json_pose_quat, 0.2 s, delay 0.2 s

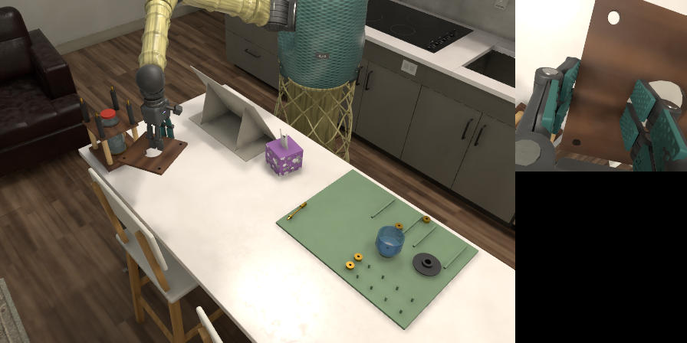R 852 -535 316, 0 1 -100, 96 -29 0, 52. Base. Camera 1990 -94 1250, -73 -8 -67, -11 99 1
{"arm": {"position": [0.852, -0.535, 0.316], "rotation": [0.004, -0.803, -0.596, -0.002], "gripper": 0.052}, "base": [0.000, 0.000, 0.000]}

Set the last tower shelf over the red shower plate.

{"arm": {"position": [0.857, -0.578, 0.333], "rotation": [-0.002, -0.808, -0.589, -0.003], "gripper": 0.042}}
